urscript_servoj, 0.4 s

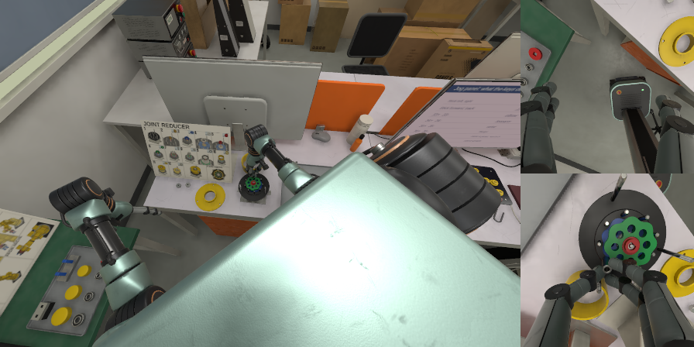R joints 13 10 76 14 -92 -94, 473 -288 118, -6 9 -99, -3 100 9, 1, tips 0 -11 146, 12 10 147, -12 4 145. L joints 17 -6 93 -7 -110 81, 501 200 243, 0 0 -100, -16 -99 0, 126, tips 0 75 145, 12 -74 147, -12 -74 147. Torso joints 892. Base. Camera 107 -41 886, 39 -30 -87, -60 -80 0
servoj([0.2246, 0.1662, 1.3184, 0.2470, -1.6055, -1.6426]) # right
rq_move(253) # right
set_thumb([0.000, -0.011, 0.146]) # right
set_index([0.012, 0.010, 0.147]) # right
set_middle([-0.012, 0.004, 0.145]) # right
servoj([0.3009, -0.1128, 1.6267, -0.1136, -1.9276, 1.4051]) # left
rq_move(0) # left
set_thumb([0.000, 0.075, 0.145]) # left
set_index([0.012, -0.074, 0.147]) # left
set_middle([-0.012, -0.074, 0.147]) # left
set_torso([0.892])
set_base([0.000, 0.000, 0.0000])

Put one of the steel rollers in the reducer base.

servoj([0.2285, 0.1644, 1.3045, 0.2452, -1.5952, -1.6449]) # right
rq_move(255) # right
set_thumb([0.000, -0.006, 0.144]) # right
set_index([0.012, 0.001, 0.144]) # right
servoj([0.3024, -0.1130, 1.6241, -0.1138, -1.9270, 1.4054]) # left
set_base([0.000, 0.000, -0.0001])
